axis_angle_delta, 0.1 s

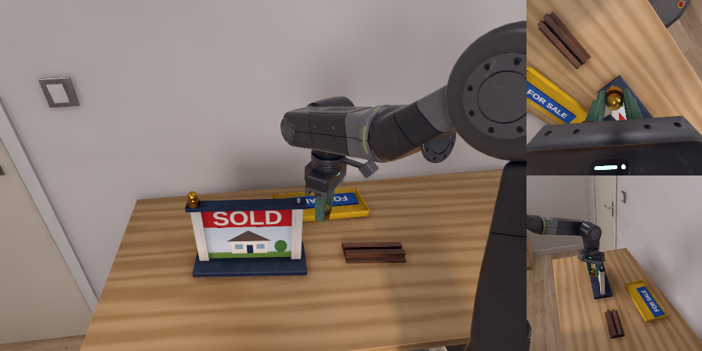R 522 152 213, 0 0 -100, -82 58 0, 28. Camera -43 293 682, 84 -1 -54, -3 -100 -3

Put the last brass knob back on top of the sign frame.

position: 2.9 2.7 2.7; rotation: 0.01 -0.02 1.00 8.5; gripper: 0.0
